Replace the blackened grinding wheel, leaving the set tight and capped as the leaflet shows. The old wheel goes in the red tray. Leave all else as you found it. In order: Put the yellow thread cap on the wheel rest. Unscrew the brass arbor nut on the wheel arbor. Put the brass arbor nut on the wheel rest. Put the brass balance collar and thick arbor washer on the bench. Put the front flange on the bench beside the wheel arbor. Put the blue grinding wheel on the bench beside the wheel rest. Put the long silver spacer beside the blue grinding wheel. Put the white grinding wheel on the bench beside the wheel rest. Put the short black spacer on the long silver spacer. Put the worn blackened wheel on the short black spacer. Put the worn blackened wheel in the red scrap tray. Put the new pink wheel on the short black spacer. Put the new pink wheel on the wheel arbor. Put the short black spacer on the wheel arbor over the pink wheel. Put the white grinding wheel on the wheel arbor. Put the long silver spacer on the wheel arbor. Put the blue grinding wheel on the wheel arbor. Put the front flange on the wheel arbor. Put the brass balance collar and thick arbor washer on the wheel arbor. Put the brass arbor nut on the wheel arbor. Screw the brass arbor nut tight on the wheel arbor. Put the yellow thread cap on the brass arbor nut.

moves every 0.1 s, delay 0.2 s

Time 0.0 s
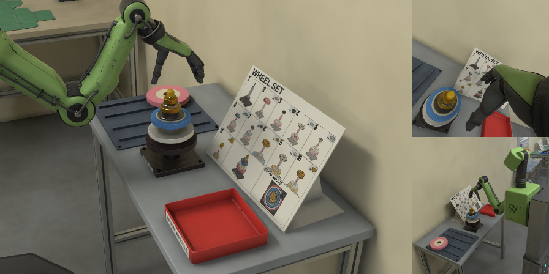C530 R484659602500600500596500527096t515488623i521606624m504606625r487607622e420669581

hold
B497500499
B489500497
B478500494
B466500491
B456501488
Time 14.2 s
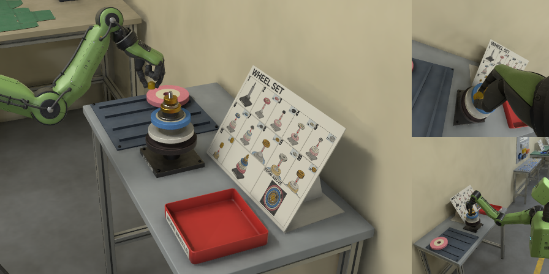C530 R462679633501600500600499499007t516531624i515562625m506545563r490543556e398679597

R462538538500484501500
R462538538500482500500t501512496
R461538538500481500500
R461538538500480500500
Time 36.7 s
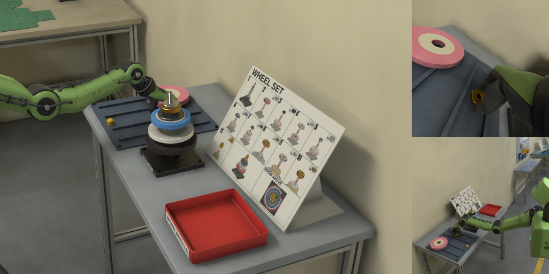C530 R471727665500600500594500535020t515522624i515569625m507544563r490543555e388685614

R500501500
Rt501510498i502490498m500501500
Rt500503499i500497499m500501500
Rt500499500i500501500m500499500
Rt500498500i500502500m500499500
Rt500497500i500503500
Rt500496500i500504500
Rt500489500i500512500m500499505r500498505
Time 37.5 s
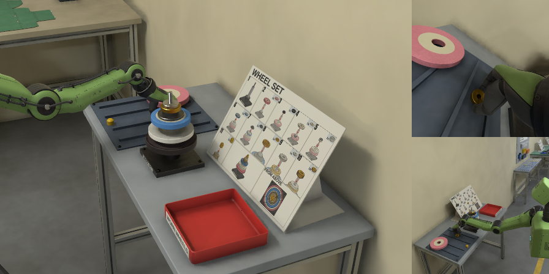C530 R471727666500600500594500535023t514520624i515571625m507544563r490543555e388685614

Rt500484500i500518500m500500506r500499505
Rt501487500m500501507r500499505
Rm499500506r500499506
Rm499500505
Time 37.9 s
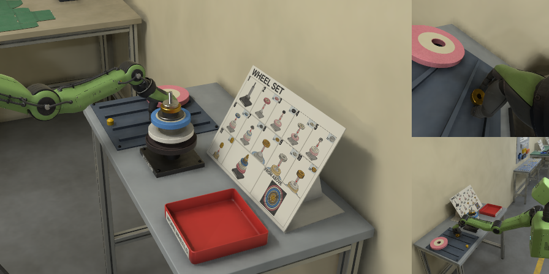C530 R471727666500600500594500535038t514510625i515583626m507543567r490541559e388685614

Rr500499504
R500498500
R500491500
R500481500
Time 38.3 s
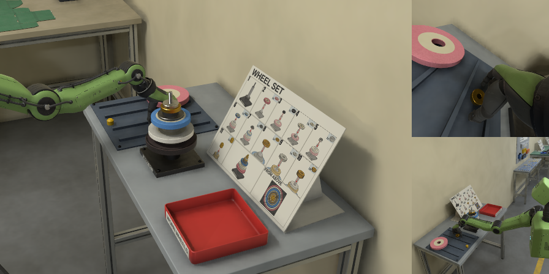C530 R471727666500600500594500535050t515502624i515591625m506544573r490540565e388685614

R501469497500502500500
R504461492500503500500
R510456482501507500500
R515455472501510500500
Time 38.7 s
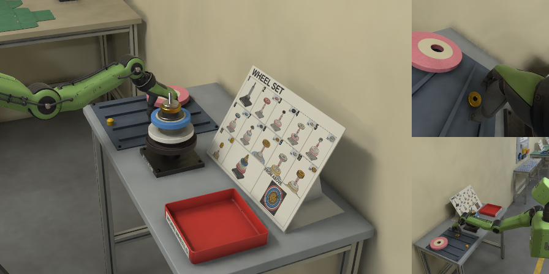C530 R471720665500600500594500534050t515502624i515591625m506544574r490540566e389684614

R516456465501512500500
R514456463501513500500
R511457462501513501500
R509456461502513501500
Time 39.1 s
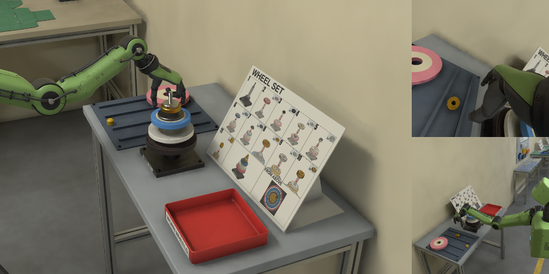C530 R476702655500600501598499522050t515502624i515591625m506544574r490540566e394678610

R507457460502513500500
R505458460502514500500
R502458459503514500500
R499459459503514500500
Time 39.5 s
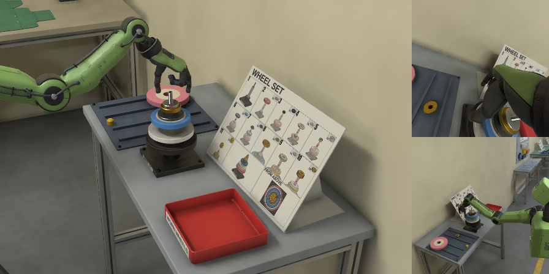C530 R480684640500600504600499503050t515502624i515591625m506544574r490540566e399671604

R496463460503514500500
R495471463503513500500
R496490475502511500500
R497507487501507500500
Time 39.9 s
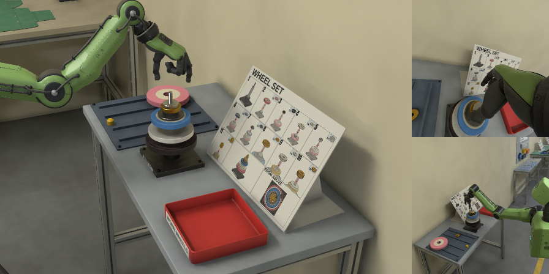C530 R480667623502600508599499483050t515502624i515591625m506544574r490540566e404665596

R499512496500504501500
hold
R499500500500500500500
R499499500
